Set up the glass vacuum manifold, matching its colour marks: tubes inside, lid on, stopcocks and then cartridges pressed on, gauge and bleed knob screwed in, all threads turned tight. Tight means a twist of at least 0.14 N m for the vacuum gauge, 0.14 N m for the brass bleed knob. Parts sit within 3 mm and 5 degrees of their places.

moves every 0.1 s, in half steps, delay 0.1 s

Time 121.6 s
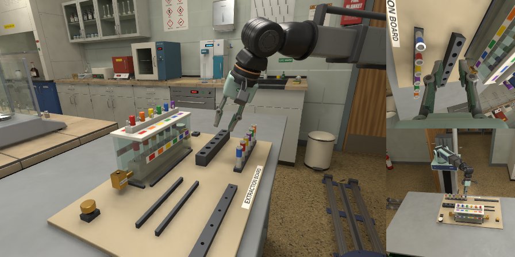C519 R522546388475594523405471515030e561495379

R556546518462540467500
R529544509478524479500
R514544505
R505546503
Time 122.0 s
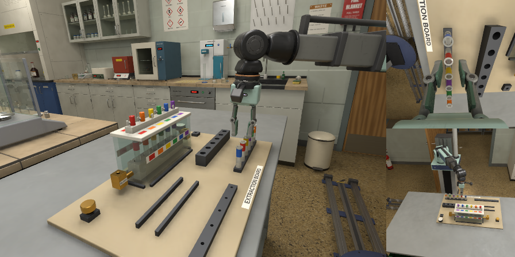C519 R533554391497600501409497542030e560499392

R502546501499502496500
R500538500
R498530501500500500470
R500518500500500500500
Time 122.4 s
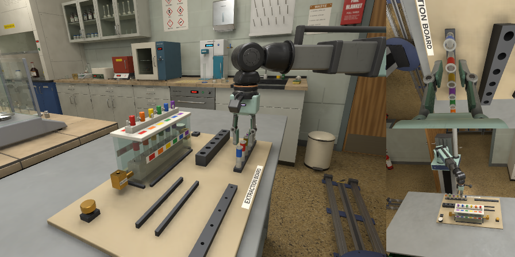C519 R534560391500600499410501544030e559504393

R500510500
hold
hold
hold
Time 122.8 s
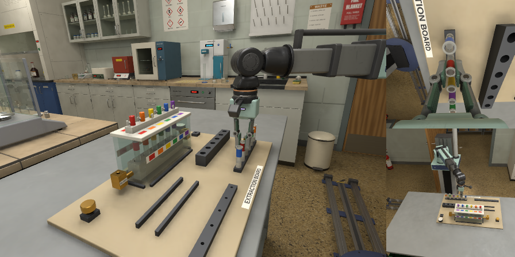C519 R534563391500600499410501544014e559506393

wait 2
R500486500
R498466501
R485430498
R467402492
R432390485
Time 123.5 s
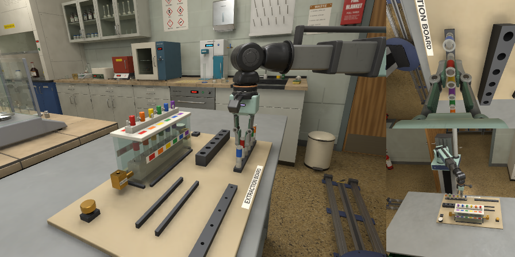C519 R534558391500600499410501544014e558503393

R401392478
R376406475
R360418471
R351428469
